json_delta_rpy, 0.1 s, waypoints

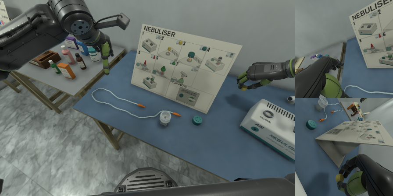R 427 -463 113, 27 -16 -95, 50 87 0, 15, tips 15 31 124, 24 63 126, 6 60 125, -10 43 56, -22 42 51. L 511 108 209, 0 0 -100, -100 0 0, 96, tips 15 12 123, 21 -106 124, 4 -106 125, -13 -107 122, -28 -104 102. Base. Camera 97 -9 492, 62 -5 -78, -8 -100 0

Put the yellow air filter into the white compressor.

{"right": {"position": {"x": -26.9, "y": -5.7, "z": 6.9}, "rotation": {"roll": 0.2, "pitch": 0.3, "yaw": 0.1}, "grip": 0.01, "thumb": {"thumb_x": 0.9, "thumb_y": 5.3, "thumb_z": -1.2}, "index": {"index_x": -0.9, "index_y": -5.0, "index_z": -1.8}, "middle": {"middle_x": 0.1, "middle_y": -2.2, "middle_z": -0.8}, "ring": {"ring_x": -0.2, "ring_y": 0.1, "ring_z": 0.5}, "little": {"little_x": 0.4, "little_y": 0.0, "little_z": -0.2}}, "left": {"position": {"x": 0.7, "y": 0.6, "z": -0.4}, "rotation": {"roll": -0.1, "pitch": -0.1, "yaw": 0.0}}, "base": {"forward": -0.5, "left": -0.5, "turn_left": 0.0}}
